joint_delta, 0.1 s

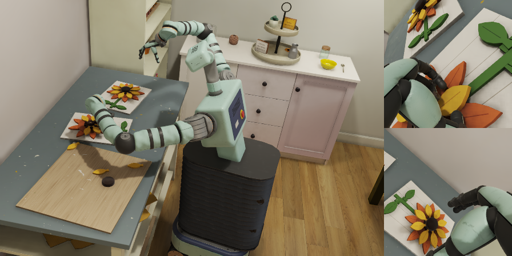R joints 147 68 -82 107 -118 108 -144, 516 -111 299, 0 0 -100, 100 0 0, 81, tips 13 -10 103, 18 89 104, 3 90 105. L joints 82 62 -49 86 -104 82 124, 624 185 25, -1 5 -100, -35 94 5, 24, tips 13 -14 91, 13 -64 92, 5 -37 60. Torso joints 101. Base. Camera -250 1630 1173, 23 -80 -56, -94 -34 10

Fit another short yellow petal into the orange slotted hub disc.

Rt500500500 L507513505512505511503502t500501500i499499500m500500501 B500500500
